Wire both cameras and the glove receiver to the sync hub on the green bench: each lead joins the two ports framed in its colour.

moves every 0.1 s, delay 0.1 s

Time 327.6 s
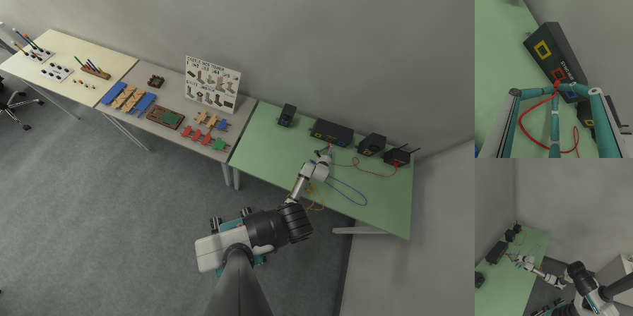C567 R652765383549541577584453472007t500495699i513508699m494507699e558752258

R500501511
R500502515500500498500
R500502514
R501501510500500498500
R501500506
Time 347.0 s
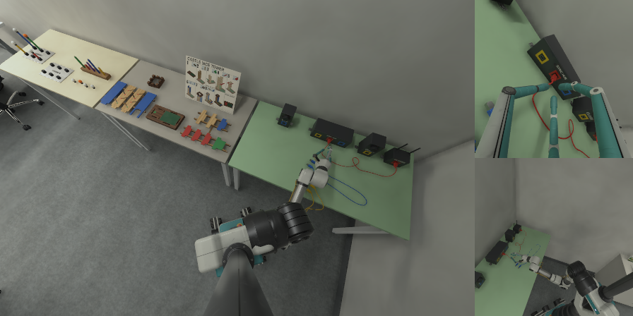C567 R644756374547539579585455472024t500482700i515509699m484509700e557751246

B496497502
B488492506
B478485511
R502500498 B469479516
B461474520
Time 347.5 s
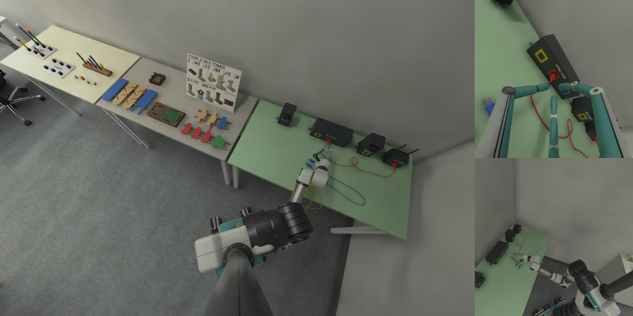C567 R646756375547539579584454472024t500482700i515509699m484509700e558751248

B454469523
B449466525
B445463528
B443462529
B442461530
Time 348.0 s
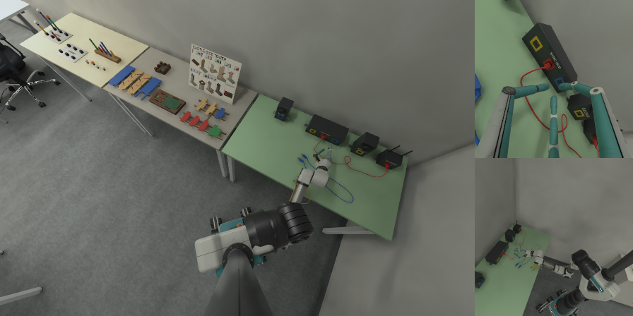C567 R646756375547539579584455472024t500482700i515509699m484509700e556751249

B442461529
B444462528
B448464526
B453468524
B459473521
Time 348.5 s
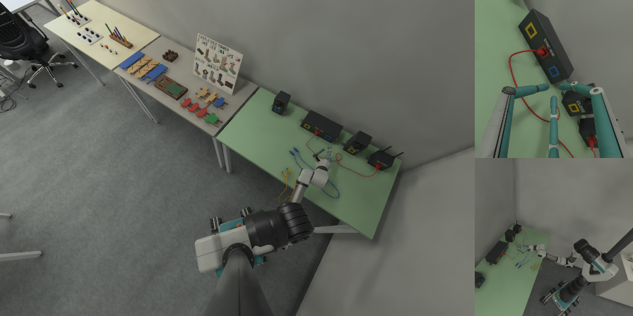C567 R644756375547539579585455472024t500482700i515509699m484509700e555751248

B466478517
B474483513
B483489508
B493495504
hold
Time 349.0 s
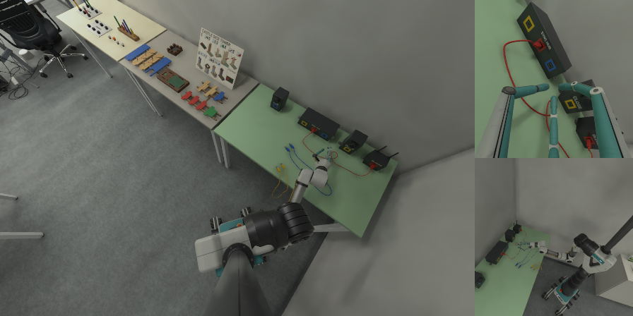C567 R643756375547539579585455472024t500482700i515509699m484509700e554751247

hold
hold
hold
hold
hold
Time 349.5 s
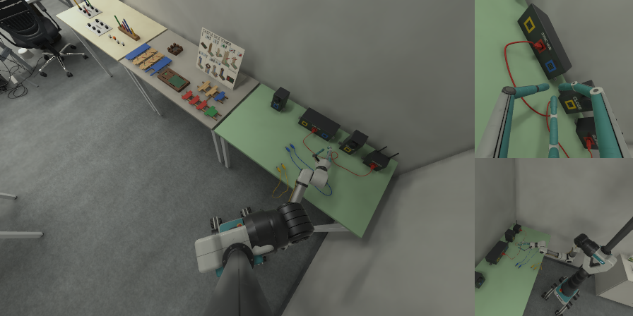C567 R644756375547539579584454472024t500482700i515509699m484509700e557751246

hold
hold
hold
R497496498500496500500
R493494497500491500500
R484492494499486500500
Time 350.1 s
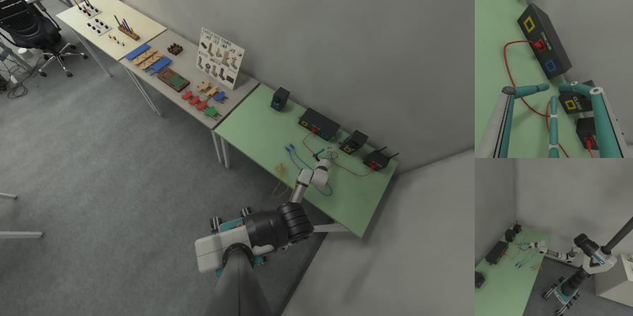C567 R644756374547539580585455472024t500482700i515509699m484509700e557751246

R474493492499482500500
R465494491499479500500
R459496490499478500500
R456499490499478501500
R455502491499478501500
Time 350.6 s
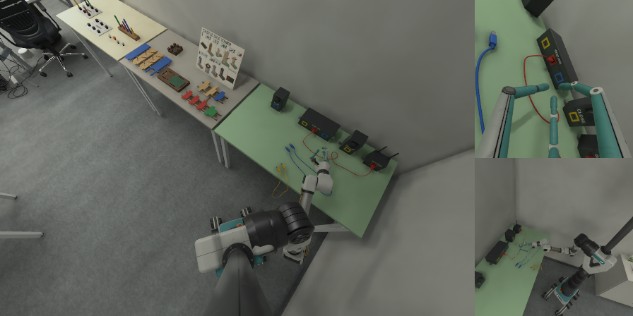C567 R633754373527540588589454494024t500482700i515509699m484509700e572744229

R455505493498478501500
R457508495499478500500
R459512498499477500500
R463517499499478500500
R471520502499480500500
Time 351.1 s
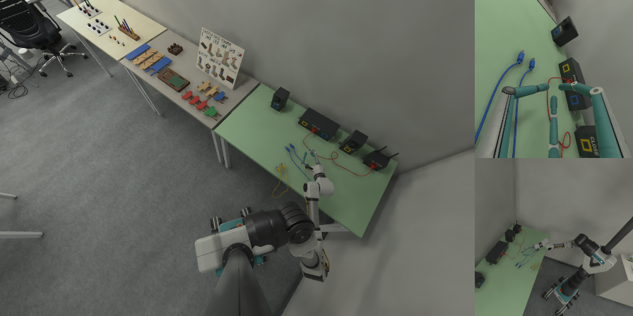C567 R613757371499541591586454522024t500482700i515509699m484509700e590731216

R479520503499484500500
R487516504499488500500
R493512504499492500500
R496507503
R498504502
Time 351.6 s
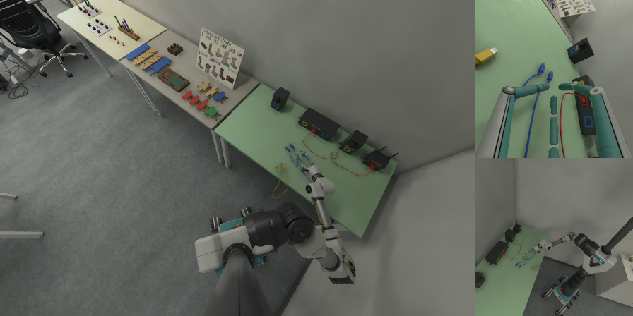C567 R603764371479542588580455540024t500482700i515509699m484509700e608717217

R498501501500499500500
hold
hold
hold
hold
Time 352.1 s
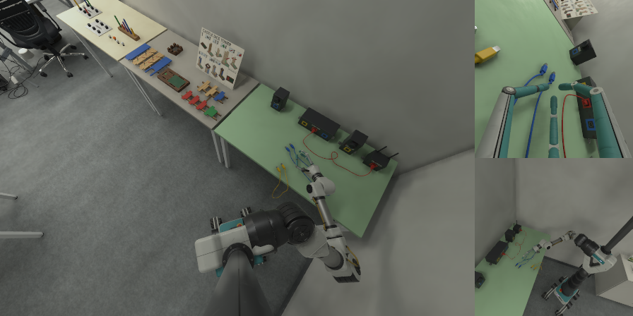C567 R603766372478543588579455542024t500482700i515509699m484509700e611715218

hold
hold
R498499501
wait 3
R496501509t500504500i499499501m503498500
R493503518500499500500t500505498i496497499m505497498
R490507530500498500500t500518494i480488492m521488492
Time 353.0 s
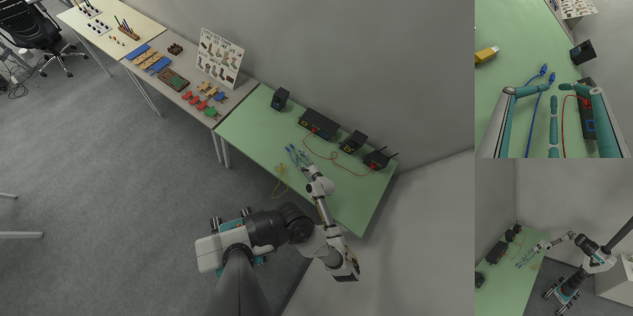C567 R602766373478543588579455542020t500484700i515509700m486508700e611715219

R489510536499497499500t500501500i499499500m501500500
R490513534499497499500t500509497i490494496m510494496
R492514526t500494502i506504503m493504503
R494512516500498500500
R496511509
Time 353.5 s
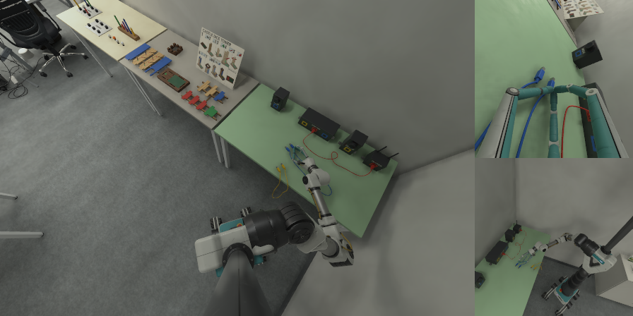C567 R599771385475543587577455545005t500490698i508504698m492504698e611721231

R498509504t500498501
R499508502
R499506500
R498505499
R498504499
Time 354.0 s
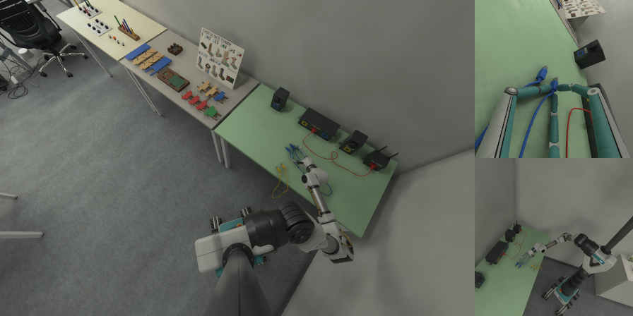C567 R598774387474543587577455545013t500487699i511507699m490508699e612722235

hold
Rt500498501m497498501
Rt500497501
hold
Rt500496501m496497501
hold
Rm495497501
R499504499t500503500i496498500m502496500
Rt500504500m503496500
R500504499t500500501i496498500m499498500
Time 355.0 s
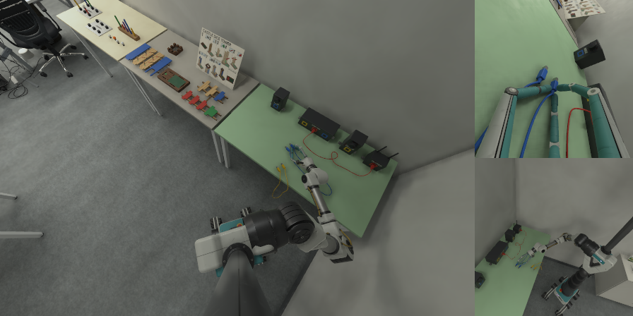C567 R599774388474542587577454545012t500488699i511506699m490508699e613722235

Rt500501500i498498499m502496499
R500504500t500505498i492495497m507493497
Rt500509496i488493494m512490494
Rt500509497i487493495
hold
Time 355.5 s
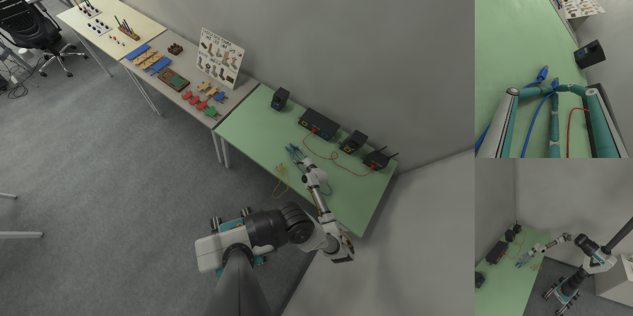C567 R599775388474542587577455545007t500491699i509505699m493507699e613721236

Rt500507498i488493495m509491496
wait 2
Rt500506499i503502500m506494498
Ri502502499
Rt500505499i503502499m506494497
Rt500503499i504501500m506492497
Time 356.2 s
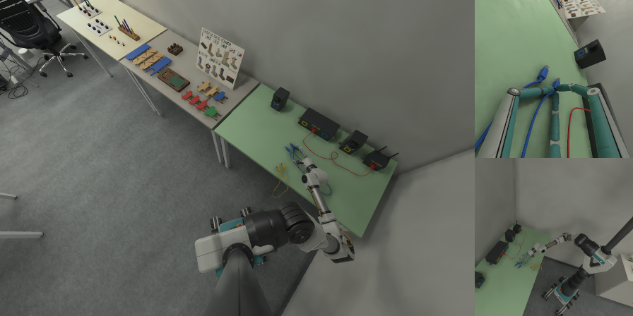C567 R599775388474543587577455546008t500493698i512507699m494508699e613721236

Ri502501501
Rt500501500i500500501
hold
hold
hold
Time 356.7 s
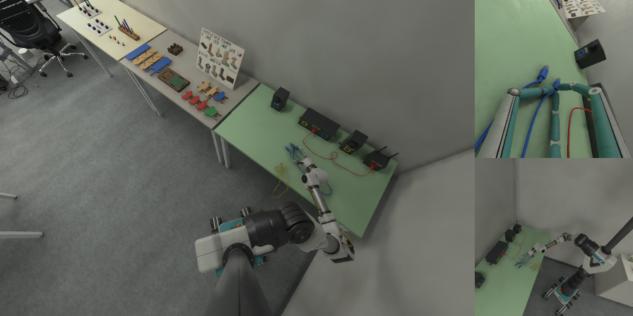C567 R599775388474543587577455546009t500493698i514508699m495508699e613721236

hold
R499498500
R499493500
R498482500
R498472500t500504499
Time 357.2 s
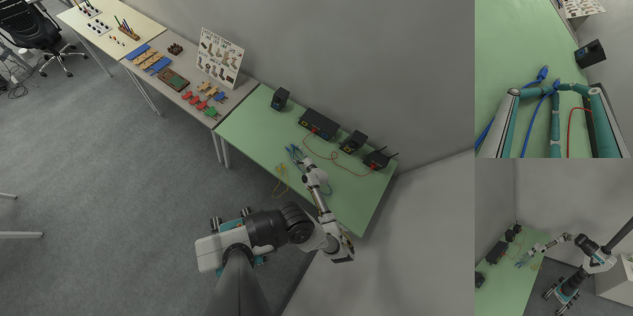C567 R599775387474543586577455546009t500492699i514508699m495508699e613721235

R498470499m503494498
R499475499t500505498
R499484499
R498490500
R498494500
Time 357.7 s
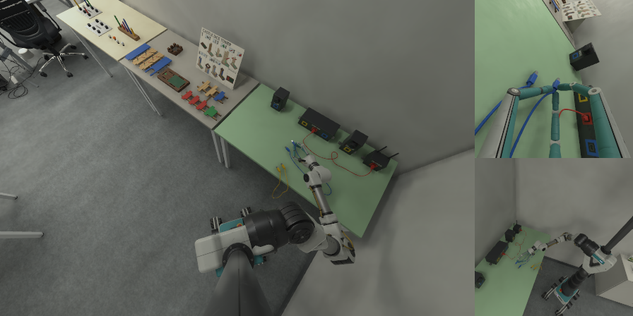C567 R598765387474543586577455546009t500491699i514508699m496507699e613721233

hold
hold
hold
hold
R500493499500502503500
R500487499500505508500
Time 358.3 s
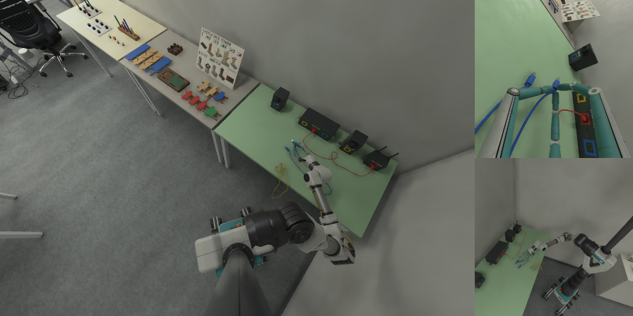C567 R598764387474543586577455546009t500491699i514508699m496507699e613721233

R502481498499509513500
R503479498499512517500
R506480497499514519500
R508483497500514520500
R510486497500514520500
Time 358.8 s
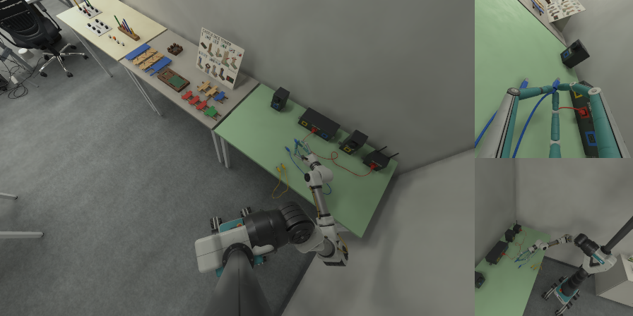C567 R600758387477540589588470536009t500491699i514508699m496507699e606726230

R511489497501514520500
R512490497501514520500
R513493497501514520500
R514494497502513521500
R514496497502513521500
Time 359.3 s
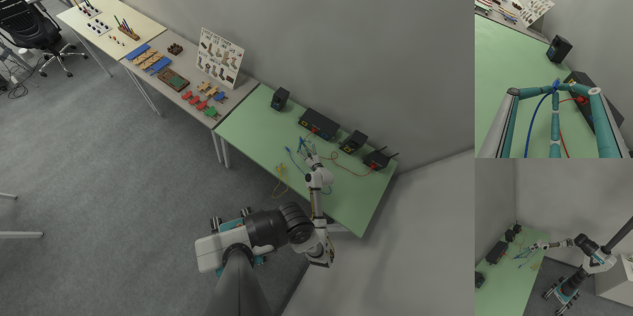C567 R605753386485534593598497518009t500491699i514508699m496507699e595734229

R515497498502513521500
R515498498502513521500
R516499498503512521500
R516501498503512521500
R516501498504512521500
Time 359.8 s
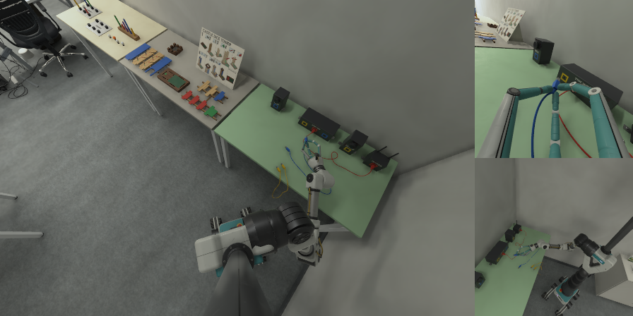C567 R612752385492528596597526500009t500491699i514508699m496507699e584740230

R516502499504512521500
R516504500504512521500
R517504500504511521500
R517505500505511521500
R517506500505511522500
